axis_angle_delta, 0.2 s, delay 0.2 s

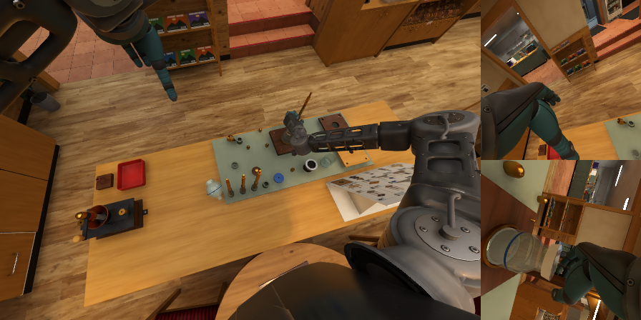R 497 -539 129, 25 -88 -40, 96 27 0, 31, tips 14 24 124, 23 69 125, 6 70 125, -10 40 66. L 531 -39 564, 0 0 -100, -100 0 0, 96, tips 15 12 123, 21 -106 124, 4 -106 125, -13 -107 122. Head -31 67. Camera 210 -30 792, 33 -20 -92, -52 -86 0

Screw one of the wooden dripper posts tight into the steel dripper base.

right position: -0.2 -0.1 0.0; rotation: 0.02 0.01 1.00 17.5; thumb: 0.0 0.0 0.0; middle: 0.0 0.1 0.0; ring: 0.0 0.0 0.0
left position: 0.0 0.0 0.0
